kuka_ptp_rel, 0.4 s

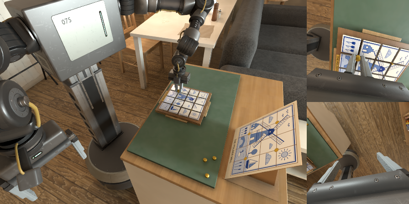R joints 131 43 -129 107 -72 25 148, 497 -359 353, 0 0 -100, 0 -100 0, 110. L joints 79 51 -117 124 -63 -25 84, 348 327 55, 0 0 -100, 97 26 0, 15. Torso joints 760. Base. Camera 788 -327 724, -51 51 -70, 75 66 -7

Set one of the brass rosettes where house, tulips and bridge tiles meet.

R: PTP_REL {A1 0.09, A2 0.13, A3 0.00, A4 0.16, A5 -0.02, A6 -0.04, A7 0.03}
L: PTP_REL {A1 -0.12, A2 0.09, A3 -0.03, A4 0.03, A5 0.09, A6 -0.18, A7 -0.10}
L: GRIP(8.1)
